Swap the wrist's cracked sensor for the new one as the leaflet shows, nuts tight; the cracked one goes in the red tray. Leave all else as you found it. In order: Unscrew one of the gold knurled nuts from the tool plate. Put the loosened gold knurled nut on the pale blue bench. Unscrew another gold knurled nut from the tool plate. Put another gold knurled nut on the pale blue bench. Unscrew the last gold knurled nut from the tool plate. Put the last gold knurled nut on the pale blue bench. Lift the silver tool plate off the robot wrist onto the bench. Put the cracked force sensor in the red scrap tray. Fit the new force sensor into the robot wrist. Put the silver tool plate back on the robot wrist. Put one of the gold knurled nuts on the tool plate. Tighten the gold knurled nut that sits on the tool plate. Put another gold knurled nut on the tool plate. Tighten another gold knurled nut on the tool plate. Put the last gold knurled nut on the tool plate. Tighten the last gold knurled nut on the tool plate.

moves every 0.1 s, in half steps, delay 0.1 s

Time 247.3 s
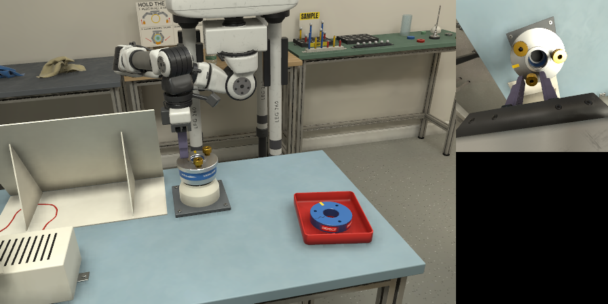C526 R469611477500600500541500409031e425572553

R500500500502386499500e499504498
R500500500500394500478e501496502
R500500500500434500500
R500500500500476500500
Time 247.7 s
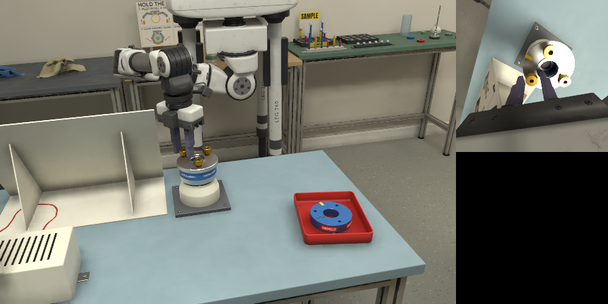C526 R469611477500600500589500454031e425571553

hold
hold
hold
hold
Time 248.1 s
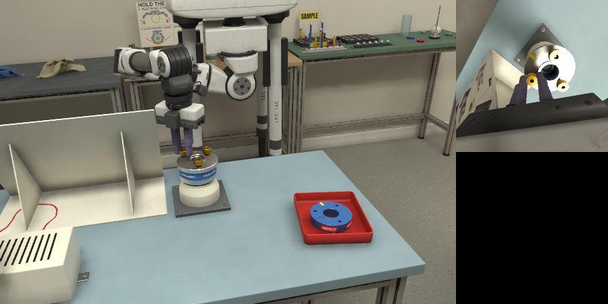C526 R469611477500600500590500457021e425571553

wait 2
R500500500500546500500e504478507
R500500500500590500500
R500500500500612500500
R500500500500614500500
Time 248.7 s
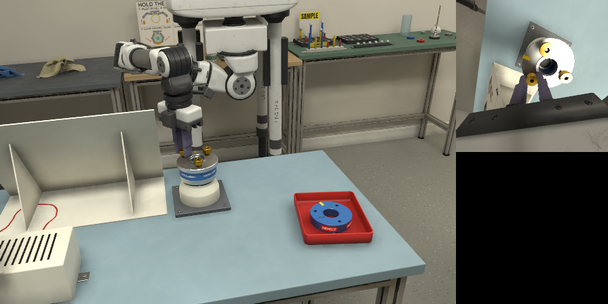C526 R469611477500600500557500418021e426566555

R500500500501614502500e508480505
R500500500501614502500e506488501
R502500499501614502500e501502497
R500500500501606502511
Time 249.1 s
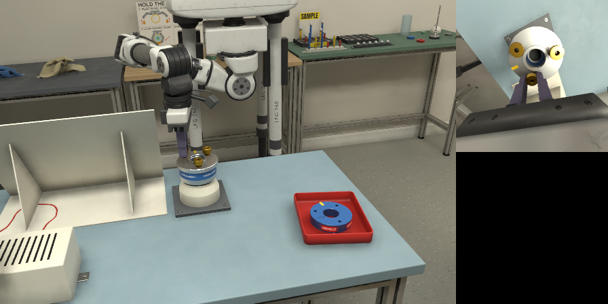C526 R469611477500600500477500403021e427563556

R500500500500566500500e503494501
R500500500500518500500
R500500500500458500500
R500500500500412500500
